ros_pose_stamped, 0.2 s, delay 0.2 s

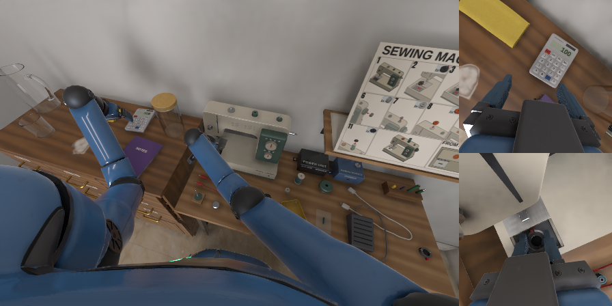R 592 197 62, 44 -16 -88, -35 -94 0, 33. L 549 599 228, 46 20 -87, 40 -92 0, 94. Base. Camera 101 15 757, 57 12 -81, 20 -98 0
right_pose: {position: {x: 0.5922, y: 0.1969, z: 0.0625}, orientation: {x: 0.955, y: -0.171, z: 0.238, w: 0.040}}
right_gripper: {position: 0.0334}
left_pose: {position: {x: 0.5486, y: 0.5989, z: 0.2280}, orientation: {x: -0.946, y: -0.198, z: -0.253, w: 0.052}}
left_gripper: {position: 0.0940}
base: {forward: 0.0000, left: 0.0000, turn_left: 0.000}

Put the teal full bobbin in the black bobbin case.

right_pose: {position: {x: 0.5907, y: 0.1976, z: 0.0649}, orientation: {x: 0.955, y: -0.171, z: 0.237, w: 0.041}}
right_gripper: {position: 0.0444}
left_pose: {position: {x: 0.5470, y: 0.5939, z: 0.2253}, orientation: {x: -0.947, y: -0.189, z: -0.254, w: 0.050}}
left_gripper: {position: 0.0540}
base: {forward: -0.0001, left: 0.0001, turn_left: 0.000}
